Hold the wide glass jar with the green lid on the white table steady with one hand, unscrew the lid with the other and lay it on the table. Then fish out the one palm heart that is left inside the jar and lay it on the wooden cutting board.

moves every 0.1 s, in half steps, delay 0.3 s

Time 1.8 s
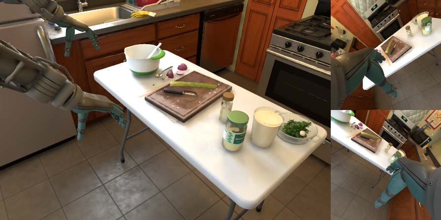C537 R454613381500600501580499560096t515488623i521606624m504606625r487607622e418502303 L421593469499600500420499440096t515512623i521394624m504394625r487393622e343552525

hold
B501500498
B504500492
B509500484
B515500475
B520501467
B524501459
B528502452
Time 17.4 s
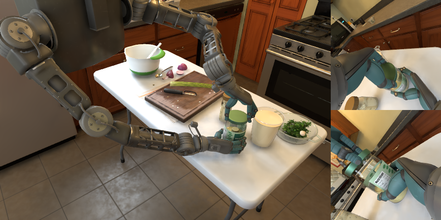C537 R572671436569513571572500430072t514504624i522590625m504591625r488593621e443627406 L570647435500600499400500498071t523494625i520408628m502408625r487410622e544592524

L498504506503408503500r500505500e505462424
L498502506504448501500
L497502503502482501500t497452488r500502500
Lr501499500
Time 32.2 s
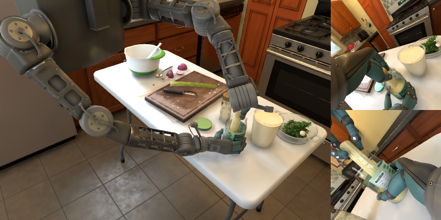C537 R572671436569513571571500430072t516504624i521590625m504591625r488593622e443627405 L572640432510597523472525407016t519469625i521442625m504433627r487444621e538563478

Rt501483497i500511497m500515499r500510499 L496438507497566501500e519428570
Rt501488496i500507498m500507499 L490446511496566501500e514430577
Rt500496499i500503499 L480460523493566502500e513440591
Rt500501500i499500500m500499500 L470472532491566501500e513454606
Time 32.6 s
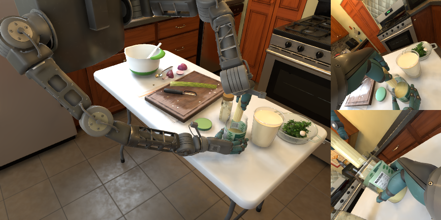C537 R572671436569513571571500430096t515493625i521603625m504603626r487602622e443627405 L572627433515598516442522421016t519469625i521442625m504433627r487444621e542549490

Ri500498501 L463486540491566501500e509470615
L461494542491566501500
L461498540490566503500e504516632
L464498538492566506500e499544645
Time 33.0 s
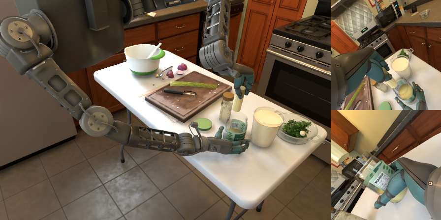C537 R572671436569513571571500430096t515487623i521607624m504607625r487607622e443627405 L568619438519598502412518456016t519469625i521442625m504433627r487444621e545539512

R496496494 L470500538492566506500e485556649
R489494488 L470502538492568506500e468564650
R478492478e469514466 L471502537492568506500e454564643
R470488471 L473504537494566506500
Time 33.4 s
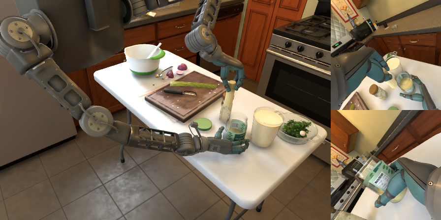C537 R572671436569513571571500430096t516488623i521606624m504607625r487607622e442627405 L560619445513598487401514501016t519469625i521442625m504433627r487444621e544546541

R464484462 L475508536496566507500
R461480459 L475510536496566507500
R460480461 L476512534496564507500
R462482462 L477514530496560507500
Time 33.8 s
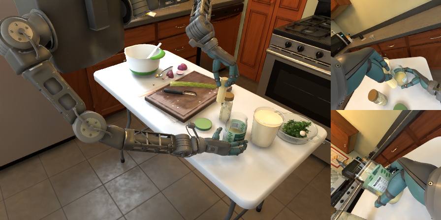C537 R567669431569513571571500430096t516488623i521606624m504607625r487607622e434631398 L554619453500598478412511547016t519469625i521442625m504433627r487444621e533558567

R466482463 L478514528497558508500
R467484466 L478516528497558508500
R474486472 L475518530497558509500
L469524534499560510500
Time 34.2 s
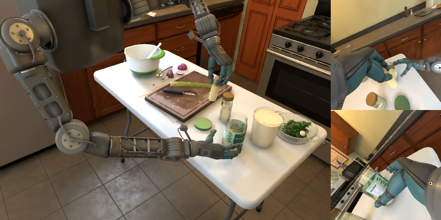C537 R559665423570513571571501430096t516488623i521606624m504607625r487607622e423634391 L548622459485596478441509580016t519469625i521442625m504434627r487444621e524564579

R497496497 L461530542498556512500
L450540559498534518500
L441548575499514521500
L434554581500504523500
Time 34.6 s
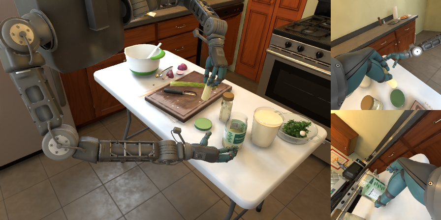C537 R555663418569513571571501430096t516488623i521606624m504607625r487607622e418635388 L541626466471595486478508597016t519469625i521442625m504434627r487444621e522566580

L435556579500502523500e437508542
L438558576501502522500e444498534
L441564575501502517500e451494528
L444574565500502513500e469490517
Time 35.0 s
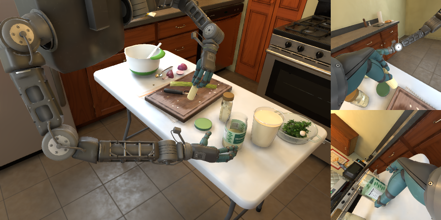C537 R554663418569513571571500430096t516488623i521606624m504607625r487607622e418634388 L528636482455589488487507599016t519469625i521442625m504434627r487444621e509570589

L457578553e495486502
L488572534503500499500e517486493
L516558516502500488500e528494486
L530540506503500478500e520494490
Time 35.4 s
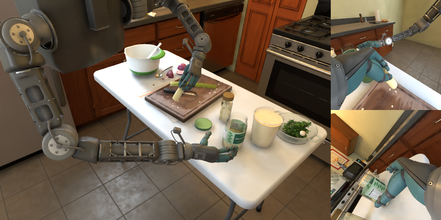C537 R554663418569513571571501430096t516488623i521606624m504607625r487607622e418634388 L516650497446583488487505599016t519469625i521442625m504434627r487444621e503568593

L530528504503500472500e505494498
L524530504505498468500
L518534502505498466500
L515534501505498468500
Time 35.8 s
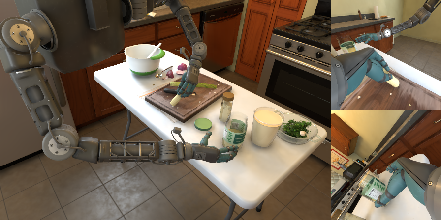C537 R555663418569513571571500430096t516488623i521606624m504607625r487607622e418634388 L519661500455589490487505599015t520468625i521442625m504434626r487443622e506566591

L510536501505500468500
L506538502505500468500m500503499
L504530499504500470500
L501516496500500481500
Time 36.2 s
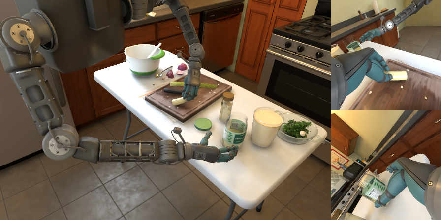C537 R555663418569513571571500430096t516488623i521606624m504607625r487607622e418634388 L525667501476597492487505599016t520469625i521442625m504434626r487440623e507565591

hold
hold
hold
hold
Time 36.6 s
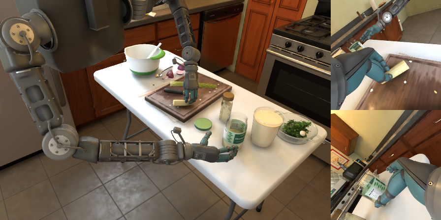C537 R555663418569513571571500430096t516488623i521606624m504607625r487607622e418634388 L526672501493600494489505599014t520469625i521442625m504437626r487443622e508565590

hold
hold
hold
hold
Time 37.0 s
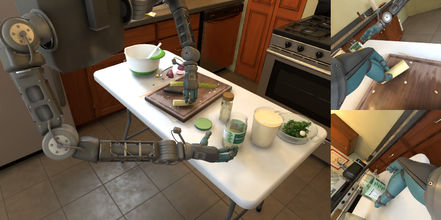C537 R555663418569513571571500430096t516488623i521606624m504607625r487607622e418634388 L526672501493600494489505599014t520468625i521442625m504437626r487443622e508565590

hold
hold
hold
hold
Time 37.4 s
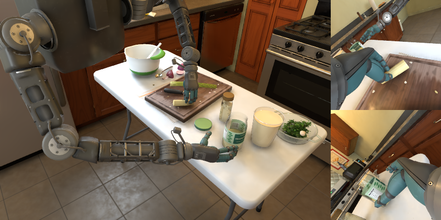C537 R555663418569513571571500430096t516488623i521606624m504607625r487607622e418634388 L526672501493600494489505599014t520468625i521442625m504437626r487443622e508565590

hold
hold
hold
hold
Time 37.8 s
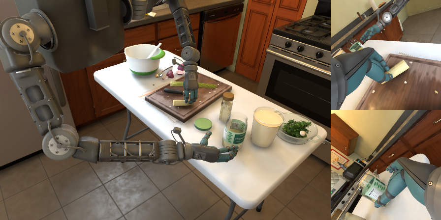C537 R555663418569513571571500430096t516488623i521606624m504607625r487607622e418634388 L526672501493600494489505599014t520468625i521442625m504437626r487443622e508565590

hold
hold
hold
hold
